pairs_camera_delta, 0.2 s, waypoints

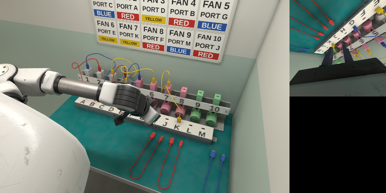R 29 69 734, 35 29 89, -65 -61 45, 30. Base. Camera 691, -1 -76 -65

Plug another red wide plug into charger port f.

position x=-6 y=+42 z=+35 rotation rx=+1.7 ry=-3.0 rz=-17.1 | base forward=+0 left=+0 turn_left=+0.0
